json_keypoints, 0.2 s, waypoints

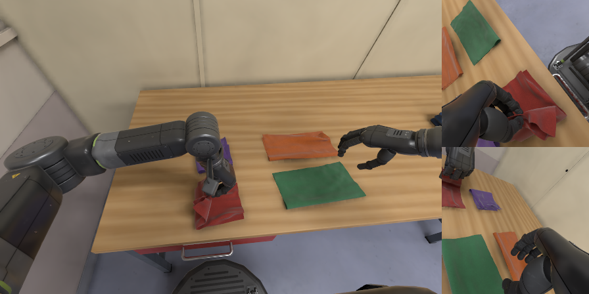R 349 -400 972, 14 12 -98, 75 64 18, 41, tips 14 19 124, 21 75 125, 4 75 126, -13 76 122, -28 78 109. L 328 -5 895, -2 46 -89, -3 89 46, 0, tips 17 -44 122, 22 -58 126, 3 -56 125, -12 -51 122, -27 -52 109. Base. Head -6 49. Camera 84 -11 1390, 63 -6 -77, -10 -99 0
{"right": {"points": [332.6, -414.3, 1089.6, 326.2, -419.9, 966.1, 372.0, -380.9, 977.1], "thumb": [14.5, 18.9, 124.2], "index": [21.0, 74.7, 125.4], "middle": [3.7, 75.4, 125.6], "ring": [-12.9, 76.0, 121.6], "little": [-27.9, 77.9, 109.3]}, "left": {"points": [330.4, -59.8, 1001.9, 327.6, 3.8, 899.6, 328.2, -14.0, 890.5], "thumb": [16.9, -44.1, 122.2], "index": [21.6, -58.2, 125.9], "middle": [3.3, -55.7, 124.8], "ring": [-12.5, -51.1, 121.9], "little": [-27.2, -52.2, 109.2]}, "base": [0.0, 0.0, 0.000], "head": [-0.100, 0.849]}

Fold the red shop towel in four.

{"right": {"points": [332.2, -413.4, 1090.3, 325.4, -418.8, 966.8, 371.1, -379.8, 977.7], "thumb": [14.6, 19.1, 124.3], "index": [20.9, 73.9, 125.3], "middle": [3.7, 75.0, 125.5], "ring": [-12.9, 75.2, 121.6], "little": [-27.8, 77.2, 109.3]}, "left": {"points": [328.5, -87.2, 987.7, 325.6, -16.3, 890.3, 326.2, -33.6, 879.8], "thumb": [17.8, -58.6, 115.7], "index": [20.4, -45.0, 120.9], "middle": [3.9, -49.8, 122.0], "ring": [-12.5, -51.4, 121.9], "little": [-27.0, -53.1, 109.2]}, "base": [-0.6, 0.0, 0.000]}
